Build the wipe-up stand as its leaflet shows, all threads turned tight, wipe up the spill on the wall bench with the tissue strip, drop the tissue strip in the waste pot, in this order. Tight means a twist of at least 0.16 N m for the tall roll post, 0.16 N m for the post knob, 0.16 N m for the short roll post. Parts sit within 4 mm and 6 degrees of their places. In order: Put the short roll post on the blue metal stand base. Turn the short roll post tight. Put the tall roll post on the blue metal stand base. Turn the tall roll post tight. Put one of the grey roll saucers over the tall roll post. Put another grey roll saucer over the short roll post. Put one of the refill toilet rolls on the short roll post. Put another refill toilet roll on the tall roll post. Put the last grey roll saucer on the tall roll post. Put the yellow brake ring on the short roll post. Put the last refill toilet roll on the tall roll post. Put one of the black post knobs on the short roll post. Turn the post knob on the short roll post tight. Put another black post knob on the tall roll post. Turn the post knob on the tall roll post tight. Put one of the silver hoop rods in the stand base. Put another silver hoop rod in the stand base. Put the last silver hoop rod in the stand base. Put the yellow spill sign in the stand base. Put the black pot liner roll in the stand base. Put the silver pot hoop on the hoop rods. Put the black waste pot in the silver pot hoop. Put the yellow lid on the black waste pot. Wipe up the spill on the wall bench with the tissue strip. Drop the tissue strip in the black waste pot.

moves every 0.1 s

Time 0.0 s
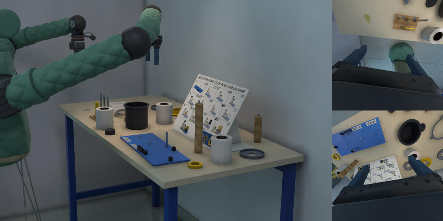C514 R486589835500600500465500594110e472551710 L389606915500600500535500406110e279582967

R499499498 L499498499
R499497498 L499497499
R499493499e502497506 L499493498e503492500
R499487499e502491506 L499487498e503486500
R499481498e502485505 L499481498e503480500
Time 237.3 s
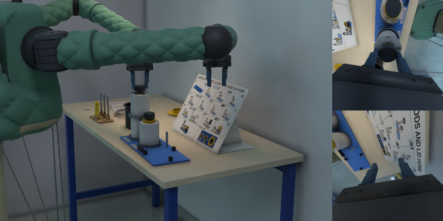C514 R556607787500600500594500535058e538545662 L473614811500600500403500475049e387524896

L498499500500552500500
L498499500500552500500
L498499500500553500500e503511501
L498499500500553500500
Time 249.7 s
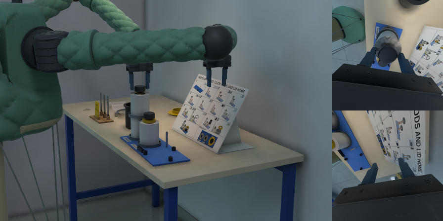C514 R556607787500600500594500535058e538545662 L473615811500600500591500542062e389506888

hold
L499499501500500500460
L499499501500500500460
L498499500500500500460
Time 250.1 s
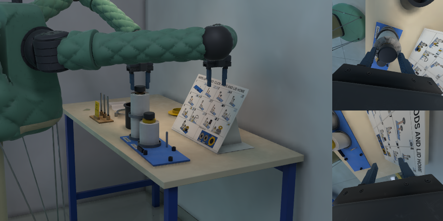C514 R556607787500600500594500535058e538545662 L473615811500600500590500544052e389506888

L498498499500500500460
L499498500500500500490
L499498500500500500490
L498498500500500500490
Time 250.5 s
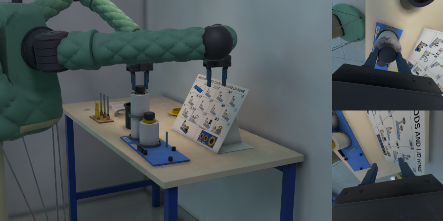C514 R556607787500600500594500535058e538545662 L473615811500600500590500544048e389506888

hold
hold
hold
hold
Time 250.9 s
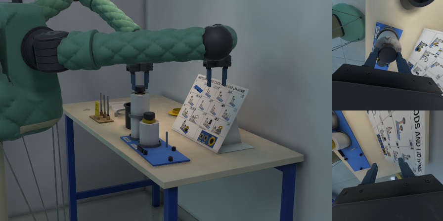C514 R556607787500600500594500535058e538545662 L473615811500600500590500544048e389506888

L499498500500524500500
L499498500500547500500e503517506
L499498500500558500500
L498499500500558500500e502518506
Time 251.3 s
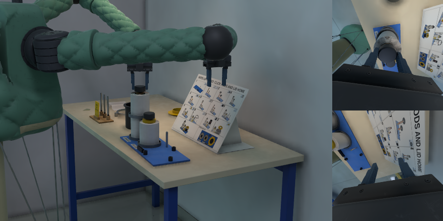C514 R556607787500600500594500535058e538545662 L473615811500600500600500493048e388510890

L498498499500559500500
L498499499500558500500e503517505
L498499500500558500500
L498499500500558501500e503515504
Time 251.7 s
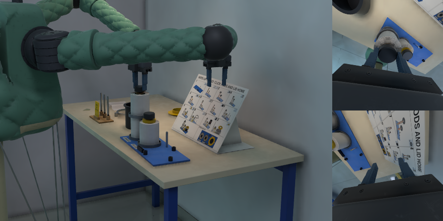C514 R556606787500600500594500535058e538545661 L474615811500600500561500421048e388515893

L498499500500558501500
L497499500500558501500e502515504
L497499500500559501500
L497499500500557501500e504513502
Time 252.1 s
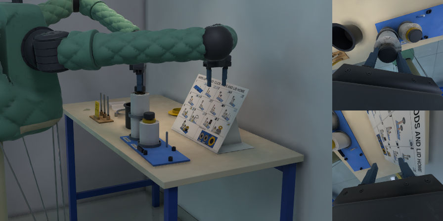C514 R556607787500600500594500535058e538545662 L474615810500600500483500401048e387520894

L497499501500559501500
L497499501500558501500e503512502
L497499501500558501500
L498499501501558501500e504510501
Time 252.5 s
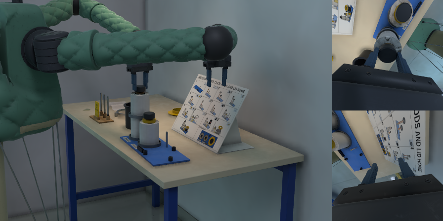C514 R556607787500600500594500535058e538545662 L473615810500600500415500447048e387524896

L498499501501558500500
L498499501500558500500e503510501
L498499502500558501500
L498499501501558500500
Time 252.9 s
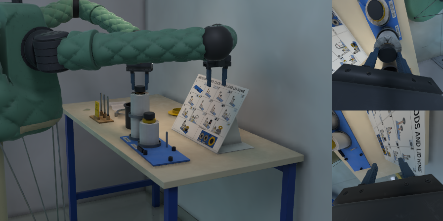C514 R556606787500600500594500535058e538545662 L473615810500600500404500527048e387527896

L498499501501559500500e503510501
L499499501500559501500
L499499501500558500500e504510500
L499499501501558500500
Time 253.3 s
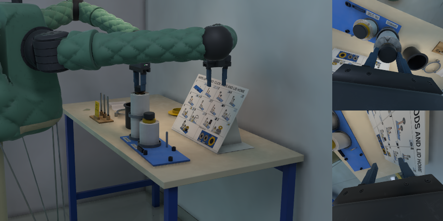C514 R556607787500600500594500535058e538545662 L473615810500600499456500590048e386530897

L499499501501558500500e504509500
L499499501500558500500
L499499501500558500500e503508500
L499499500500555500514
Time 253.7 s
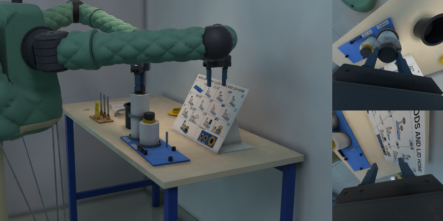C514 R556607787500600500594500535058e538545662 L473615811500600500537500593048e386533898

L499499500500535500500
L499499500500513500500
hold
hold
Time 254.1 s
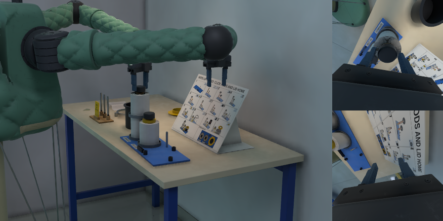C514 R556607787500600500594500535058e538545662 L473616811500600500564500577062e386534898

hold
L498498500500477499500e502497498
L498498500501454499500
L499498500500442500500
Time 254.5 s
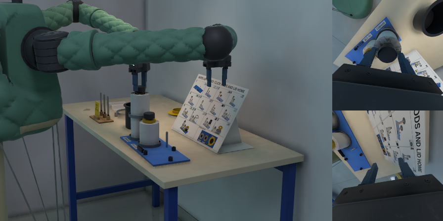C514 R556607787500600500594500535058e538545662 L473615811500600500537500593062e386532898

L499499500500442500500e504499498
L499499500500441500500
L498498500500443500500e504496497
L498499500500441500500
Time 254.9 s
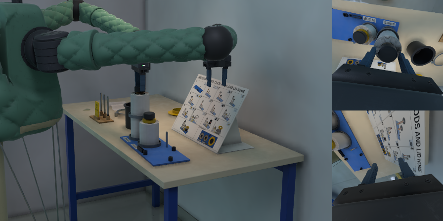C514 R556607787500600500594500535058e538545662 L473615811500600500456500590062e387530897

L498498500500441500500e503497498
L498499500500442500500
L499498500501442499500e504495497
L499499500501442500500
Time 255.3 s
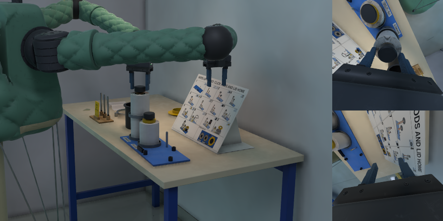C514 R556607787500600500594500535058e538545662 L473616811500600500404500528062e387527897

L499498500500442500500e504495497
L498499500500442500500
L498498501500441499500e503495497
L498499500500441500500
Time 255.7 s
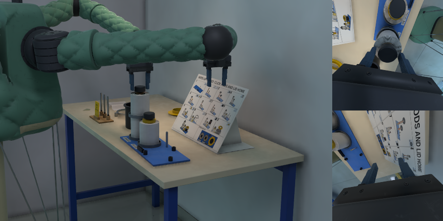C514 R556607787500600500594500535058e538545662 L473616811500600500415500447062e387524896

L499498500500442500500e505496496
L499499500500441500500
L499499500500441499500e504493496
L498499500500442500500
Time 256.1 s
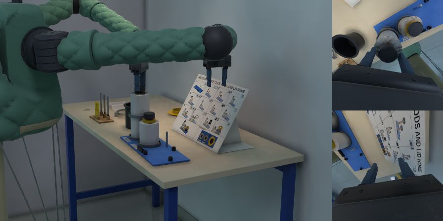C514 R556607787500600500594500535058e538545662 L473616811500600500483500402062e387520894

L498498500500442500500e505493495
L498499500500441500500
L499498500500442499500e504493495
L499498500500442499500
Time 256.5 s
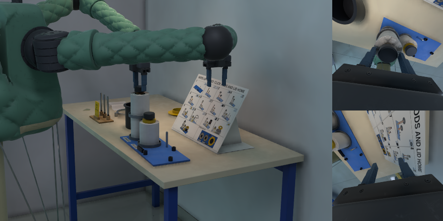C514 R556607787500600500594500535058e538545662 L473616811500600500560500420062e388516893

L498498500500441500500e504491495
L498499500500442500500
L499498500500441500500e506492494
L499499500500442500500
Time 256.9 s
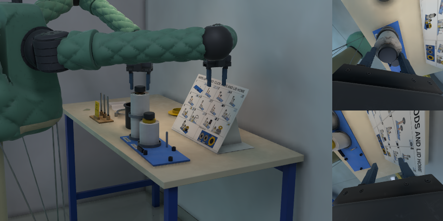C514 R556607787500600500594500535058e538545662 L473616811500600500600500492062e389511890

L499498500500446499500e505492494
L498499500500466499500
L498499500500485500500
hold
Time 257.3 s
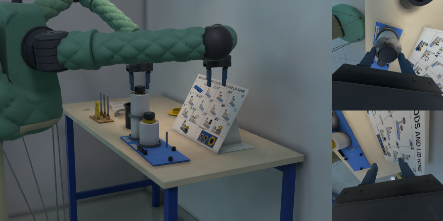C514 R556607787500600500594500535058e538545662 L473616811500600500590500543062e389507889

L499498500500500500460
L499498500500501500460
L498498500500501500460
L498499500500500500490
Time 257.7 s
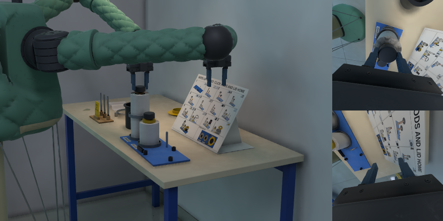C514 R556607787500600500594500535058e538545662 L473615811500600500590500543048e389507889

L498499500500500500490
L498499500500500500490
hold
hold
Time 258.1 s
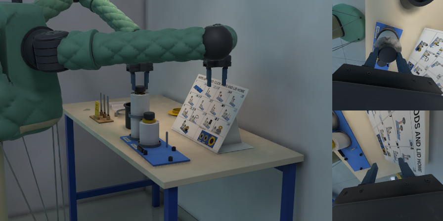C514 R556607787500600500594500535058e538545662 L473615811500600500590500543048e389507889

hold
hold
L499499500500523500500
L499499500500547500500e503516505
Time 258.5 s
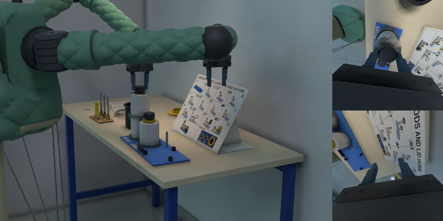C514 R556607787500600500594500535058e538545662 L473615811500600500594500533048e389508889

L498499500500558500500
L498499500500558500500e502517506
L498499500500559500500
L498499500500560500500e502517505
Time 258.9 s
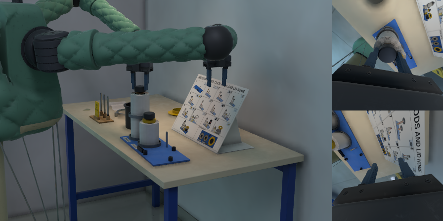C514 R556607787500600500594500535058e538545662 L473615811500600500588500453048e388514892

L498499500500559500500
L498499500500558501500e503515504
L498499500500557501500
L498499500500557500500e503514503
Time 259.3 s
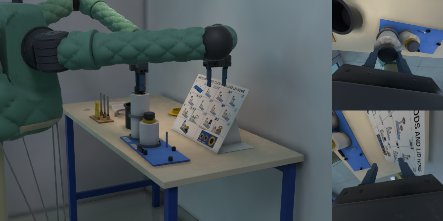C514 R556607787500600500594500535058e538545662 L473616811500600500523500403048e388519894

L498499500500558500500
L498499500500559501500e503514503
L498499501500558501500e503512502
L498499501500559500500
